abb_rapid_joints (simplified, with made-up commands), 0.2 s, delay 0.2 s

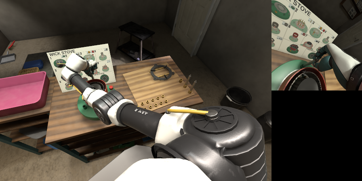R joints 52 -11 37 -40 -63 54, 692 -188 205, 4 -7 -100, 79 -61 7, 5, tips 15 35 124, 24 55 126, 6 56 126, -10 43 56, -22 42 51. Torso joints 459. Base. Head -39 52. Camera 52 -49 775, 48 -39 -79, -62 -78 0
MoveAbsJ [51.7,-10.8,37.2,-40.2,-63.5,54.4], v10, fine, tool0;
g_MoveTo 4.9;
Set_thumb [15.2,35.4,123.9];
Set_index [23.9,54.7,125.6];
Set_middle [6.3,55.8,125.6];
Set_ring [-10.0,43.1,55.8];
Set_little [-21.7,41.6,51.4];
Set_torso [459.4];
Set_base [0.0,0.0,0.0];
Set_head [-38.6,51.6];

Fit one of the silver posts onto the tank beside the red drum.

MoveAbsJ [51.9,-10.6,34.7,-40.8,-61.6,55.9], v50, fine, tool0;
g_MoveTo 0.0;
Set_thumb [16.2,46.8,120.2];
Set_index [22.1,48.8,123.4];
Set_middle [5.7,49.9,122.7];
Set_ring [-10.2,43.5,55.6];
Set_little [-21.3,41.6,51.4];
Set_base [-0.1,0.2,0.0];
Set_head [-38.5,51.6];
